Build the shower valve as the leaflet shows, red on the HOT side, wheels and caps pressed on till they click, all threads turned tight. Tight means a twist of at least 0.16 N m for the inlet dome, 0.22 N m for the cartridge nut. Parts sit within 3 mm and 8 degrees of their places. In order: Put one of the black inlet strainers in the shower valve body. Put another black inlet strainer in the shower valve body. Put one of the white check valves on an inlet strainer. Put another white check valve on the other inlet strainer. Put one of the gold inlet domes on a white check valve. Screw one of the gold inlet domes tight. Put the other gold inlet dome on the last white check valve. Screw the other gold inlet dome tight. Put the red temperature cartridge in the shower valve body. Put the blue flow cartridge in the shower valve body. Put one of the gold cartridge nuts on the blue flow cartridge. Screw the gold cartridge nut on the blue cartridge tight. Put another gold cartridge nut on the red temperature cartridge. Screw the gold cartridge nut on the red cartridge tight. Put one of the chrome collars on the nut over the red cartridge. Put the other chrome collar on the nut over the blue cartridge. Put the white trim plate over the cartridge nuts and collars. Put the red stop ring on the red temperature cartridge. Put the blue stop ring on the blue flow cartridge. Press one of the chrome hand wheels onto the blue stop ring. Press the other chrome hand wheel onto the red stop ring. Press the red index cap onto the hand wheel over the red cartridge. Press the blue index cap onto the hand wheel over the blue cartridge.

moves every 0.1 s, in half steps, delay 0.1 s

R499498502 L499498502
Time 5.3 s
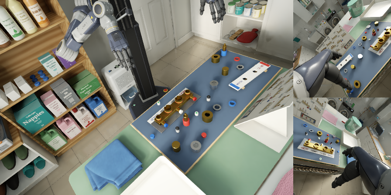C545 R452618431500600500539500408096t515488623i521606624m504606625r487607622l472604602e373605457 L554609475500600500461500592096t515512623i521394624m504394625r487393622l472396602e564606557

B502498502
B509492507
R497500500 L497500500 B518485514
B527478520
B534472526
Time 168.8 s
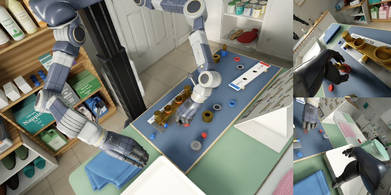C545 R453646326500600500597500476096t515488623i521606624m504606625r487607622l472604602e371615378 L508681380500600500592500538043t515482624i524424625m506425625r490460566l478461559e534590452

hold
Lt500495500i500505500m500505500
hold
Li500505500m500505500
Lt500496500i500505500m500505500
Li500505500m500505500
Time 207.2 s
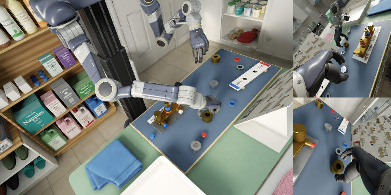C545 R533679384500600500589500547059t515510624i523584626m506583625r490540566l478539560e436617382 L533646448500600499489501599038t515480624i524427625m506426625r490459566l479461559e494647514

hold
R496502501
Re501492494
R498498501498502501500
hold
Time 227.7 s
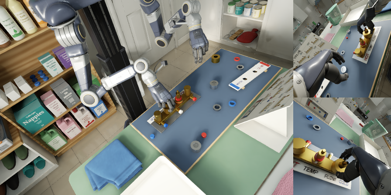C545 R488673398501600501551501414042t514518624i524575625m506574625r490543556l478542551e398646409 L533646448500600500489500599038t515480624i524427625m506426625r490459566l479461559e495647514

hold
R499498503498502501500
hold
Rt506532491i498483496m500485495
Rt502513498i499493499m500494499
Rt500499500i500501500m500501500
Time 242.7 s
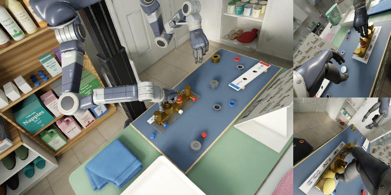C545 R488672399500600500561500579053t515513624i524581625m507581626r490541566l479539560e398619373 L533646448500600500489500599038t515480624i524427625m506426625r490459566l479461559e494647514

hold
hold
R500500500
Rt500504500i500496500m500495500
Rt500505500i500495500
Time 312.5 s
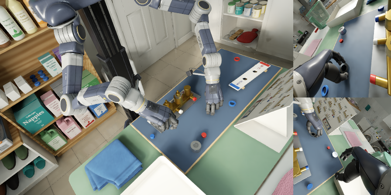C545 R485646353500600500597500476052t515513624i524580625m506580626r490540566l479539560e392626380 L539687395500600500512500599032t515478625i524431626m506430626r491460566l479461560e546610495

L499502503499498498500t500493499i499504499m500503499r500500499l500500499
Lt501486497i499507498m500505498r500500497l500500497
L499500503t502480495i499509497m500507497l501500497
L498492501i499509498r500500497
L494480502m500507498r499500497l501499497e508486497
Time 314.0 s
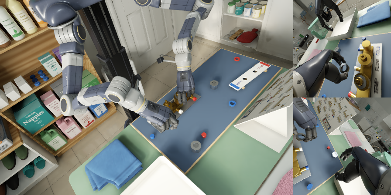C545 R485646353500600501597500476052t515513624i524580625m506580626r490540566l479539560e392627380 L506661397500600500512500599030t515476624i525432626m506431625r490458557l478459552e549603492

L422466506e489504459
L434482506e489504462
L456502503e488510474
L476516504
L491514504
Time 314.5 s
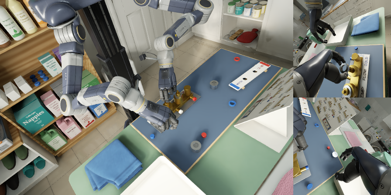C545 R485646353500600501597500476052t515513624i524580625m506580626r490540566l479539560e392626380 L489656398500600500513500599030t515476624i525432626m506431625r490458556l478459551e547604483

hold
hold
hold
Lt503483496i498510497r500499499l500499499
L499500503
L499508503
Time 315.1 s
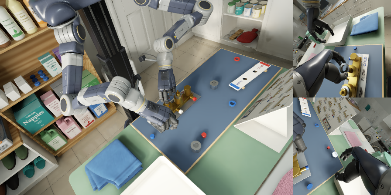C545 R485646353500600501597500476052t515513624i524580625m506580626r490540566l479539560e392626380 L488657398500600500513500599030t515477624i525432625m506431625r490458556l478458551e546605483

L498516501
L498524501
L499528503
L499524503
L499516503
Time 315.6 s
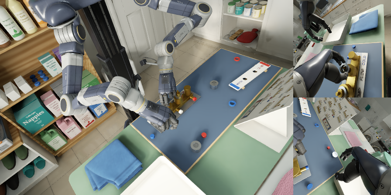C545 R485646353500600501597500476052t515513624i524580625m506580626r490540566l479539560e392626380 L488663398500600500513500599030t516477624i524432625m506432625r490457555l478458551e545608483

hold
hold
hold
L498510501
L499520503
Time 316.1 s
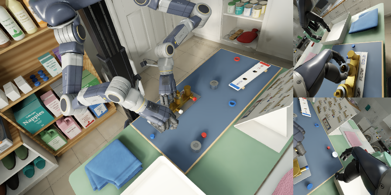C545 R485646353500600501597500476052t515513624i524580625m506580626r490540566l479539560e392626380 L488665398500600500513500599030t516477624i524432625m506432625r490457555l478458551e544609484

L499522503
L499520503e499502498
L499512503e501500497
hold
hold
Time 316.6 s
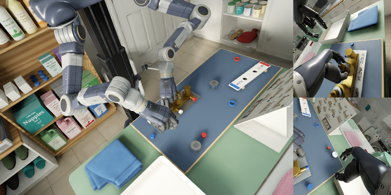C545 R485646353500600501597500476052t515513624i524580625m506580626r490540566l479539560e392627380 L488670398500600500513500599030t516477624i524432625m506432625r490457555l478458551e543611484

hold
L498500501t500491498i499505499m500504499
Lt501500500i500501500m500501500
Lt500501500i500498500m500498500
L499494503500498500500t500502500i500497500m500497500
L499478503t500503500i500496500m500496500
L502458503500496500500t500508500i500492500m500492500r500501502l500501501
L516438509500492500500t499515500i500484500m500485500r500502506l501503503
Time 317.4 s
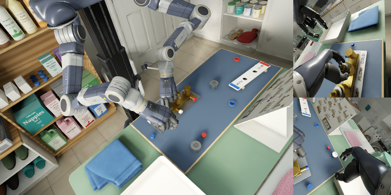C545 R485646353500600501597500476052t515513624i524580625m506580626r490540566l479539560e392627380 L488668398500600500512500599036t516480624i524428626m506428625r490457555l478458551e544611484

L534428516500488500500t499512500i499487500m500487500r500501504l500501504e523464516
L558440526500486500500m500491500r500503504l501501503e525462538
L580460533500484500500r500501505l501501506e524470561
L593482539500484500500e518478577
L597498541500484500500r500499503e511484582
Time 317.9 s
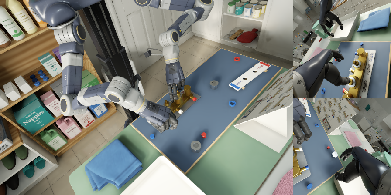C545 R485646353500600501597500476052t515513624i524580625m506580626r490540566l479539560e392626380 L501653403500600500500500600065t515494624i524413626m507413625r490461562l478461556e549603493

L597510541502484499500r500500502
L596518539502484499500r500500501
L596520537500484500500
L596522539500484500500e492490560
L596522539500484500500e492488553
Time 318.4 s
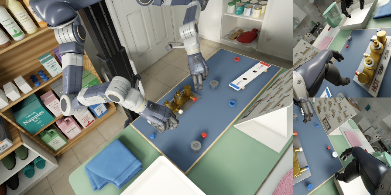C545 R485646353500600501597500476052t515513624i524580625m506580626r490540566l479539560e392627380 L528656414500600500485500599066t515494624i524413626m507413625r490460566l479461559e550601514

L596522539499484498500e491490544
L596522539499484498500
L596522539500484500500
L596520539500484500500
L595520538500482500500e496496515
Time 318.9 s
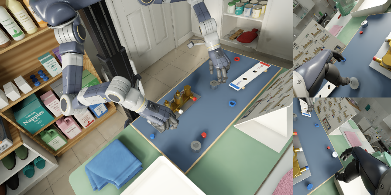C545 R485646353500600501597500476052t515513624i524580625m506580626r490540566l479539560e392626380 L555662424500600500470500596066t515494624i524413626m507413625r490460566l479461559e547599527

L595522538502482499500e498494508
L595522538501484497500e499498503
L596520539499484498500e498504501
L596520539500484500500e500508493
L592524537500484500500e502512484
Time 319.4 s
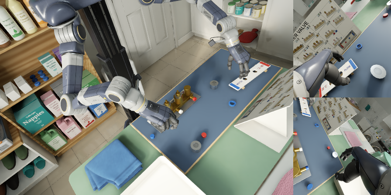C545 R485647353500600500597500476052t515513624i524580625m506580626r490540566l479539560e392626380 L582668434500600500456500590066t515494624i524413626m507413625r490460566l479461559e546598530

L585526534499484498500e503518479
L563528526499488498500e501518480
L537526516501492497500
L514516507502496499500
hold
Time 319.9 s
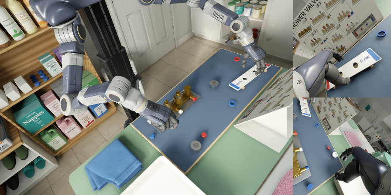C545 R485646353500600500597500476052t515513624i524580625m506580626r490540566l479539560e392626380 L602676442500600500445500584066t515494624i524413626m507413625r490460566l479461559e546602526

hold
hold
L497506502
L496516501499500498500
L497528499
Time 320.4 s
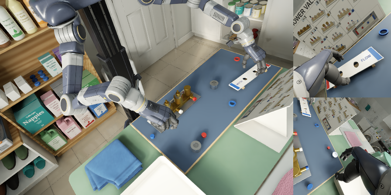C545 R485646353500600500597500476052t515513624i524580625m506580626r490540566l479539560e392626380 L602677442500600500445500583066t515494624i524413626m507413625r490460566l479461559e546603526

L497532499
L497528499
L496520501
L498508501
hold
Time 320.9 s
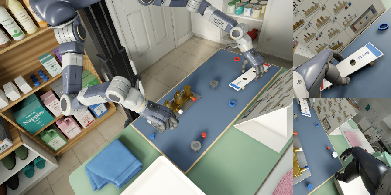C545 R485646353500600500597500476052t515513624i524580625m506580626r490540566l479539560e392626380 L602685442500600500445500583066t515494624i524413626m507413625r490460566l479461559e544607524

hold
hold
L497498499500498500500t500495500i500504500m500505500
hold
Lt500495500i500504500m500505500
Lt500495500i500504500m500505500
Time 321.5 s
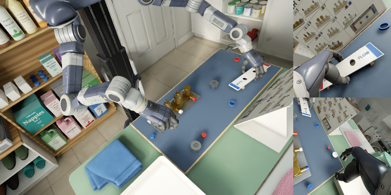C545 R485646353500600500597500476052t515513624i524580625m506580626r490540566l479539560e392626380 L602685442500600500444500583059t515491624i524416626m507416625r490460566l479461559e544607523

Li500505500m500505500
L497498502500498500500t500501500m499500500
Lt500493499i500502499m500503499
Lt501483498i499505499m500507498r500500497l500499498
Lt502476497i499509499m500510498l501500497
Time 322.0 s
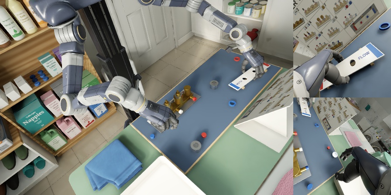C545 R485646353500600500597500476052t515513624i524580625m506580626r490540566l479539560e392626380 L602685442500600500443500582055t515489624i524419625m506419625r490460566l479461559e544607524

Lr500500497l501500497
L497498499500498500500t501477497i499512499m500512498r500500497l501499497
Lr500500497l501500498
Lr500500497l500500498
L498496501r500499497l500500498
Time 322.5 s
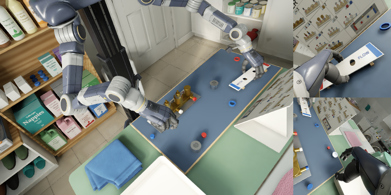C545 R485646353500600500597500476052t515513624i524580625m506580626r490540566l479539560e392626380 L602685442500600500442500582052t515487624i523420625m507419625r490460561l479461555e544607523

L496484501
L490468499e508478509
L468456492500498500500r500499498l500499498
L442450481
L419456472500498500500
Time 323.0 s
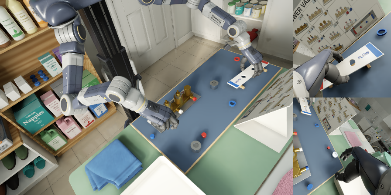C545 R485646353500600500597500476052t515513624i524580625m506580626r490540566l479539560e392626380 L598678441500600500442500581052t515487625i523420625m507420625r490459557l479460552e546603526

L406466467500496500500r500499499l500499499
L399472464
L399474464e495514496
L400472466500498500500e498516489
L399474467501496502500e499520481
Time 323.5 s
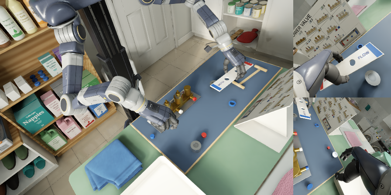C545 R485646353500600500597500476052t515513624i524580625m506580626r490540566l479539560e392626380 L572670432501600500440501580052t515487625i523420625m507420625r490458556l478459551e544603530

L400474466e500522471
L399472464500498500500e502524463
L400474466500498500500e503524455
L400474466500498500500e504522445
L400474466500498500500e503522436
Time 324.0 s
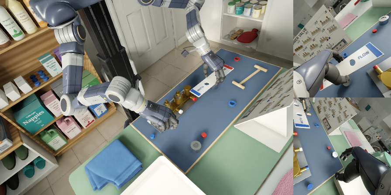C545 R485646353500600500597500476052t515513624i524580625m506580626r490540566l479539560e392627380 L545663422501600500438500578052t515487625i523420625m507420625r490458556l478459551e544610522

L399474467500498500500e502520424
L399474467501496502500e499520416
L400474466e494518408
L400476466500498500500e487516401
L401478467500498500500e480512398
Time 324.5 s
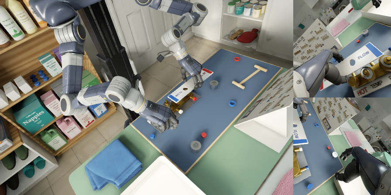C545 R485646353500600500597500476052t515513624i524580625m506580626r490540566l479539560e392626380 L518656412500600500436500577052t515487625i523420625m507420625r490458556l478459551e543615501

L405488469500498500500e472512403
L415500473500498500500e466512417
L442516481
L468526492
L488518501
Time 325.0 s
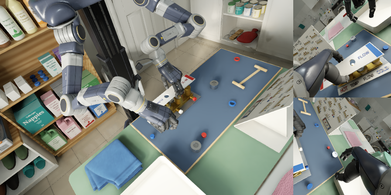C545 R485646353500600501597500476052t515513624i524580625m506580626r490540566l479539560e392626380 L497656405500600500434500575052t515487625i523420625m507420625r490458556l478459551e536619479

hold
hold
hold
L498508501
L500518500
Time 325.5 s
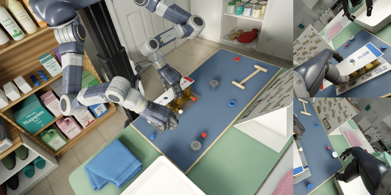C545 R485646353500600501597500476052t515513624i524580625m506580626r490540566l479539560e392626380 L496658405500600500434500575052t515487625i523420625m507420625r490458556l478459551e535620478

L500526500
L499528503
L499524503
L499516503
L499508503e502498499
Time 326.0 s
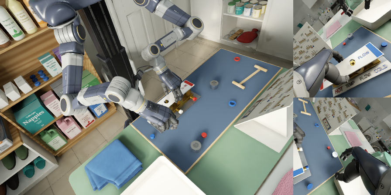C545 R485646353500600501597500476052t515513624i524580625m506580626r490540566l479539560e392626380 L496665405500600500434500575052t515487625i523420625m507420625r490458556l478459551e534622480

hold
hold
hold
L501504502
L501508502
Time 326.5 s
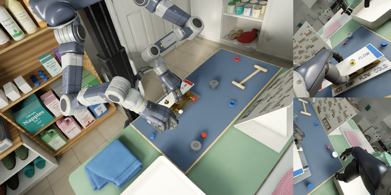C545 R485646353500600501597500476052t515513624i524580625m506580626r490540566l479539560e392626380 L496666405500600500434500575052t515487625i523420625m507420625r490458556l478459551e534622480

L501510502
L500510500
L498506501
L499502503
hold
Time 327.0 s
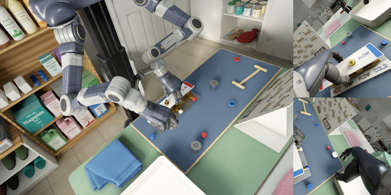C545 R485646353500600501597500476052t515513624i524580625m506580626r490540566l479539560e392626380 L496668405500600500434500575052t515488625i523420625m507420625r490458556l478459551e533623481

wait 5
Lt501476496i500510499m499511498r499499499
hold
hold
L499500503t501488499i500505500m500506499
L501500502500498500500t500501500i499500500m501500500r501500500
Lt500502500i500499500m500499500
L499496503t500502500i500497500m500497500
L499480503t500503500i500496500m500496500
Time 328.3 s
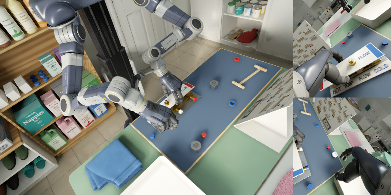C545 R485646353500600501597500476052t515513624i524580625m506580626r490540566l479539560e392626380 L496669405500600500434500575056t515490625i523419626m507419626r490457556l478459551e533623481

L504460507t500504500i500495500m500495500r499501502l500501501
L519454518t500503500r499501504l501502505e522480512
L539460534t500501500r500503505l501502505
L563478552500502500500r500501506l501502504
L579496565l500500504e535480607
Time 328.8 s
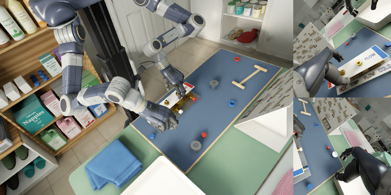C545 R485646353500600501597500476052t515513624i524580625m506580626r490540566l479539560e392626380 L501660408500600500434500575065t515494625i524414626m506414626r490459560l479461555e537620485

L585508571500502500500r500500504e529474620
L587516569r500500502l500500503e519470622
L586518568r500500502e508464620
L584518569500502500500e496458613
L584518569e491452605
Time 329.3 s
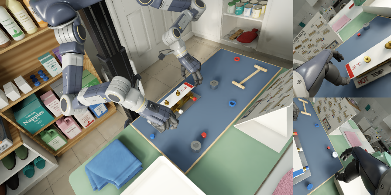C545 R485646353500600501597500476052t515513624i524580625m506580626r490540566l479539560e392626380 L524662426500600500435500576065t515494625i524414626m506414626r490460565l479461559e543613516

L586518568e486450594
L586518568e482450582
L584520569500502500500e482448570
L584518569e484444559
L585518566e490442543
